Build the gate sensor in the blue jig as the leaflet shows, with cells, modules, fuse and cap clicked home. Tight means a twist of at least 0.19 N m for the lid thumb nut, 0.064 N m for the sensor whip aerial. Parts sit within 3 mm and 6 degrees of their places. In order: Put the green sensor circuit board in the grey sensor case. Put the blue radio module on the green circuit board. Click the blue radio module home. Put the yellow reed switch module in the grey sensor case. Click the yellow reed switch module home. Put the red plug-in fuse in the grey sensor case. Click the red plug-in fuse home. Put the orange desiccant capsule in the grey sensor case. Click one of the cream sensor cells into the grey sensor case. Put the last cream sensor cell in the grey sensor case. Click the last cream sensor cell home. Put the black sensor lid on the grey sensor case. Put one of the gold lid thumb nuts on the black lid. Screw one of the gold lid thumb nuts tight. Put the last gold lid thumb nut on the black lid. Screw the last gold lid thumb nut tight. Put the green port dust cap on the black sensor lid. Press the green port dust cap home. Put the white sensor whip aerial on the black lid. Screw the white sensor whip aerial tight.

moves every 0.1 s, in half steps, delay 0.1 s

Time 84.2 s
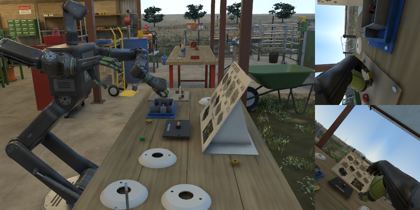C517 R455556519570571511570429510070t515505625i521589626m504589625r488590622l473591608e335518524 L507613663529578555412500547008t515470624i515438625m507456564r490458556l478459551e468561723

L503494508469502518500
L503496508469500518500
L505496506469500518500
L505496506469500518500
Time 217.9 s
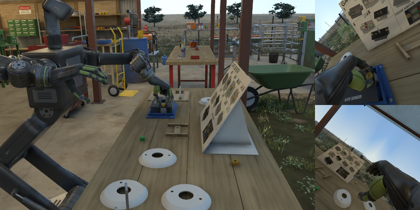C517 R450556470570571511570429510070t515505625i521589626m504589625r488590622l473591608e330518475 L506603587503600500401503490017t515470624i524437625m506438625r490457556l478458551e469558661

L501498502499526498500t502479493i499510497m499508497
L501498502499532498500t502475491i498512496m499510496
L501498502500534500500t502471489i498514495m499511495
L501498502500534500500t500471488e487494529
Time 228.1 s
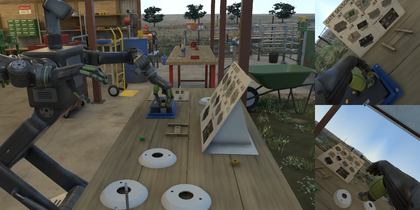C517 R450556471570571511570430511070t515505625i521589626m504589625r488590622l473591608e330518475 L506603588503600499408503538015t521469624i524436625m505442623r490457556l478458551e464557673

L495498494499524498500
hold
Lt492475490
hold
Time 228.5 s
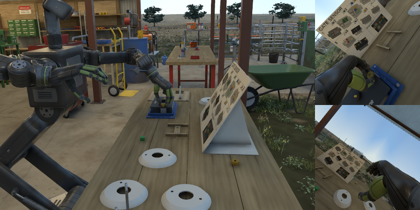C517 R450556471570571511570430511070t515505625i521589626m504589625r488590622l473591608e330518475 L506603588503600499413504549015t522469623i524436625m505442623r490457556l478458551e463557674

L500498500500500500500
Lt491475490
hold
hold
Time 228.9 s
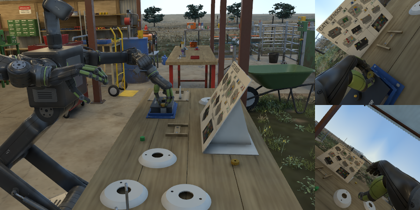C517 R450556470570571511570430510070t515505625i521589626m504589625r488590622l473591608e330518475 L506603588503600499412504548015t521469624i524436625m505442623r490457556l478458551e463557674

L501500502500500500500t490475490
hold
hold
Lt507481493i496522492m500505499
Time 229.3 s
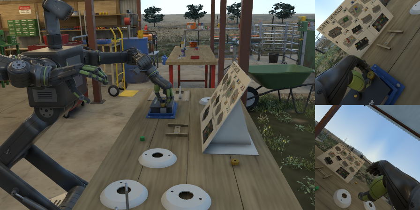C517 R450556470570571511570430510070t515505625i521589626m504589625r488590622l473591608e330518475 L506603589504600499412504548007t506463621i524437625m506444623r490457556l478458551e463557674

Lt512488496i497516495m500508497
hold
Li497515495m499510495
L492502503t510490496m499511496
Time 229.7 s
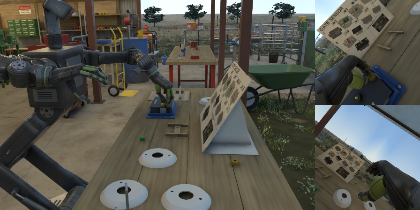C517 R450556470570571511570430510070t515505625i521589626m504589625r488590622l473591608e330518475 L507603588504600499412504548000t507451617i524440625m506443624r490457556l478458551e463557674

Lm499510496
Lt509498499i498511496m500505498r500501502l500501501
Lt508513504i499500499m500495501r500501503l501503503
Lt507523506i500493500m500488502r500502508l501502507
Lt507526507i500492500m500488502r500501505
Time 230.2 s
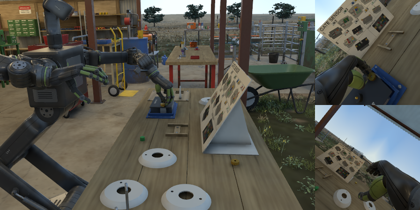C517 R450556470570571511570430510070t515505625i521589626m504589625r488590622l473591608e330518475 L507603588504600499412504548000t508452617i524439625m506440625r490458558l478460553e463557674

Lt508529507i499492500m500492501l500500504
Lt510525505i499497500m500498500r500500502l500500502
Lt506512502
Lt500498500r500500502
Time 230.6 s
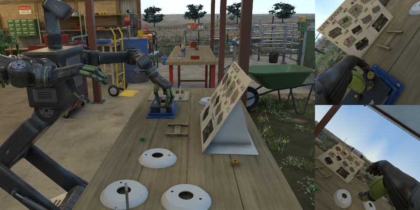C517 R450556470570571511570429510070t515505625i521589626m504589625r488590622l473591608e330518475 L506603588504600499412504548033t516479624i524431625m506431626r490459563l478461558e463557674

Lt497492500r500500502l501500501
Lt497492500m500501499
L499498498498502501500t498495500
L496498495498506501500
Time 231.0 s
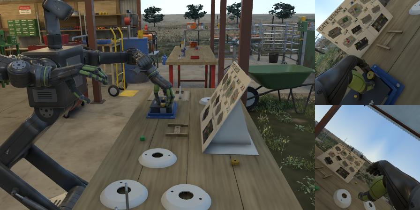C517 R450556470570571511570430510070t515505625i521589626m504589625r488590622l473591608e330518475 L506603588504600499412504548030t516477625i523432625m506431626r490459566l479461560e463557674

L496498495
hold
hold
hold
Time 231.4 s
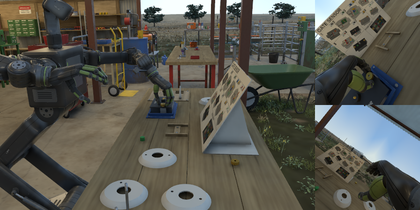C517 R450556470570571511570430510070t515505625i521589626m504589625r488590622l473591608e330518475 L505603587503600498414503550028t515475625i523432625m506432625r490459566l479461560e463557674

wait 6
L501464509498498497500t500505500i500495500m500495500
L502430520497496492500
L502430540493494483500
L502450558488492477500
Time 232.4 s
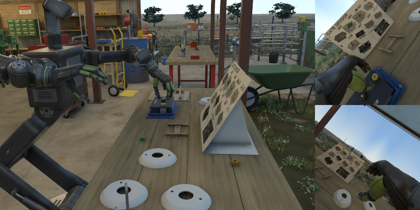C517 R450556470570571511570430510070t515505625i521589626m504589625r488590622l473591608e330518475 L506592591510599496413511548036t515479625i523427625m506427625r490459566l479461560e460554679

L503460565486490473500
L504464566486490471500
L505466565486490471500e435502564
L506466563487490472500
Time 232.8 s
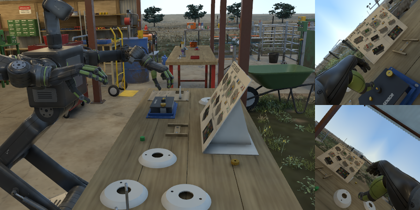C517 R450556471570571511570429511070t515505625i521589626m504589625r488590622l473591608e330518475 L507585603529595488414531540037t515479625i523427625m506427625r490459566l479461560e451555690

L506466563487490472500
L504468564486490471500
L504468564486490471500
L505470558487490475500
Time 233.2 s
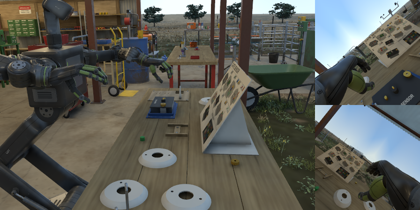C517 R450556470570571511570429510070t515505625i521589626m504589625r488590622l473591608e330518475 L508577617550585482421553530037t515479625i523427625m506427625r490459566l479461560e436556701

L503482535492494486500
L504494512
hold
L503502498500500500500
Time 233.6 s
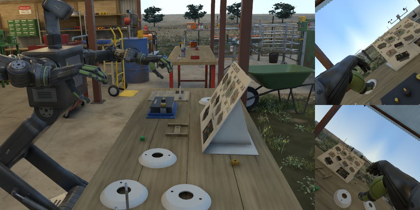C517 R449556471570571511570429511070t515505625i521589626m504589625r488590622l473591608e330518475 L509574623558579481425561525037t515479625i523427625m506427625r490459566l479461560e427556706

L502500499
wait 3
L503500500
L504502499
hold
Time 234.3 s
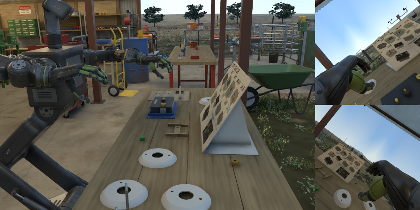C517 R450556471570571511570429511070t515505625i521589626m504589625r488590622l473591608e330518475 L509574623558579481425561525037t515479625i523427625m506427625r490459566l479461560e427556706

hold
hold
B501497497
B504490488
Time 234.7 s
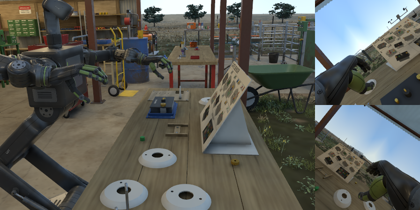C517 R449556471570571511570429510070t515505625i521589626m504589625r488590622l473591608e330518475 L510574623558579481425561525037t515479625i523427625m506427625r490459566l479461560e427556705

B508480475
B512469463
B515458452
B517450442
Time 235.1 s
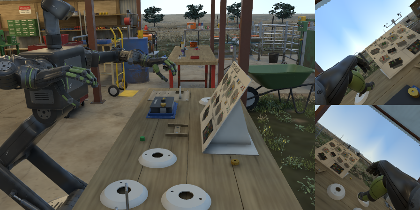C517 R443555455570571505571430505070t515505625i521589626m504589625r488590622l473591608e325518470 L515574602556579475427562531037t515479625i523427625m506427625r490459566l479461560e438556694

B519444435
B520440430
B520438427
B520438427
